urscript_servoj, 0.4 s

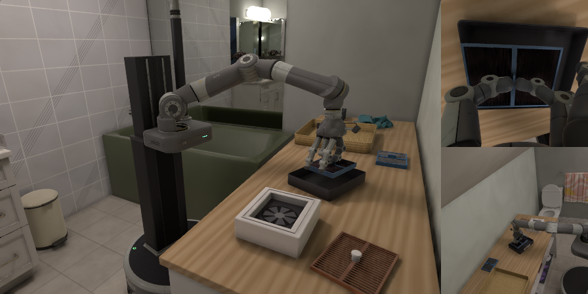R joints -54 64 -63 70 26 83 73, 713 241 81, 10 -10 -99, -19 -98 8, 0, tips 0 -14 158, 30 109 169, 0 10 160, -30 109 169. Torso joints 685. Base. Camera 1095 -786 509, -65 69 -33, 73 68 -3
servoj([-0.9464, 1.1117, -1.0920, 1.2204, 0.4489, 1.4507, 1.2799])
rq_move(254)
set_thumb([0.000, -0.014, 0.158])
set_index([0.030, 0.109, 0.169])
set_middle([0.000, 0.010, 0.160])
set_ring([-0.030, 0.109, 0.169])
set_torso([0.685])
set_base([0.000, 0.000, 0.0000])

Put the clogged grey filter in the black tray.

servoj([-0.9429, 1.1572, -1.0619, 1.2379, 0.5041, 1.3796, 1.2982])
set_thumb([0.000, -0.012, 0.157])
set_middle([0.000, 0.006, 0.158])
set_ring([-0.030, 0.108, 0.169])
